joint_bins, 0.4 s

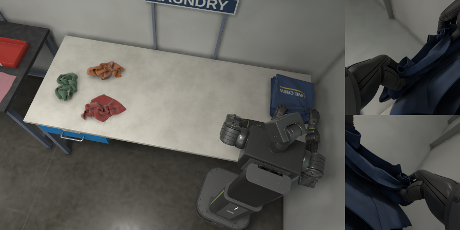R joints 2 19 -1 87 -38 13 57, 596 -269 889, 84 17 -52, 51 10 85, 0, tips 19 47 99, 17 70 108, 1 43 107, -11 56 103, -23 58 92. L joints 39 4 -86 74 -60 -69 106, 562 -99 890, 84 -10 -53, -52 6 -85, 3, tips 15 -31 104, 18 -47 106, 4 -46 105, -11 -42 103, -23 -41 92. Torso joints 764. Base. Camera -533 320 2467, 43 15 -89, 37 -93 2

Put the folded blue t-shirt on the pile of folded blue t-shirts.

126 122 134 126 128 137 123 0 128 128 128 128 128 128 128 128 128 128 128 128 128 128 128 123 127 131 125 119 129 130 0 126 143 136 129 118 132 127 122 130 128 122 128 127 125 128 128 128 128 128
